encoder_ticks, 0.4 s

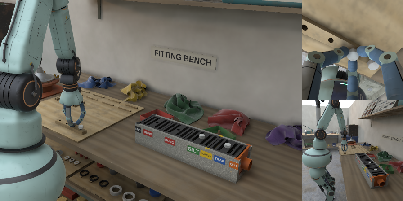R joints -20 18 142 -7 14 117, 273 102 45, 0 0 -100, -1 -100 0, 16, tips 0 -16 147, 15 9 147, -14 8 147. Torso joints 305. Base. Camera -472 -834 616, 76 54 -37, 59 -81 2
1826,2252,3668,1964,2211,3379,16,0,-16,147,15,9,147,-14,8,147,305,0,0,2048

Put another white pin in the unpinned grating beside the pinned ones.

1827,2226,3669,1975,2236,3367,0,0,0,138,-5,-3,134,7,-4,134,305,0,0,2048
